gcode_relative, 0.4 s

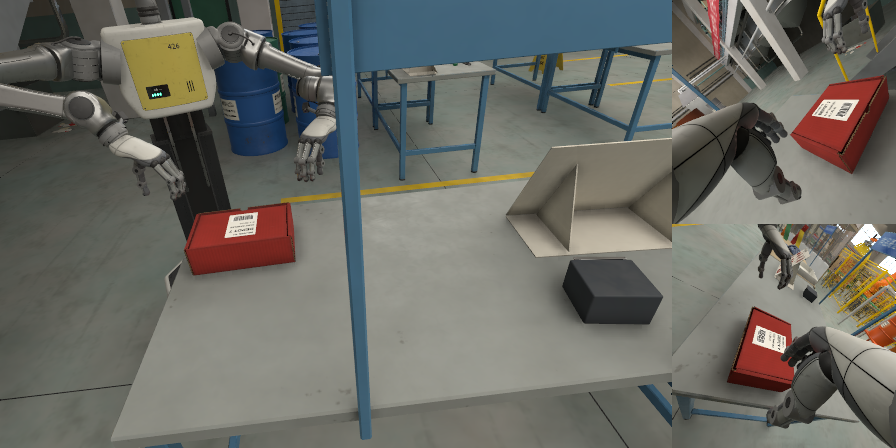R 613 -120 992, 0 0 -100, 64 77 0, 75, tips 11 5 134, 25 96 135, 6 97 136, -11 97 131. L 698 243 972, 17 -20 -97, -63 73 -26, 75, tips 11 -5 134, 25 -96 135, 6 -96 135, -11 -97 132. Base. Camera 1591 -94 1409, -77 34 -54, 45 89 -8

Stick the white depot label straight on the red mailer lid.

M2
